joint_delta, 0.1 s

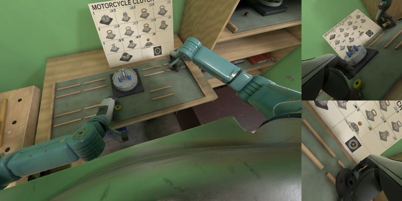R joints 37 41 -40 98 21 -72 35, 545 -299 29, 2 -17 -98, 100 0 2, 46, tips 15 6 124, 15 91 126, 7 43 70. L joints 39 38 -85 139 -14 -87 81, 347 67 59, 26 -15 -95, -95 16 -28, 39, tips 15 -20 124, 24 -74 125, 7 -74 125. Torso joints 354. Base. Camera 113 -19 531, 44 -14 -89, -29 -96 0

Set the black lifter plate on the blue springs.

R501500500501501498500486t500509500i500491501m500500497 L500500500500500500500499t500501500i500500500m500500500 B500500500
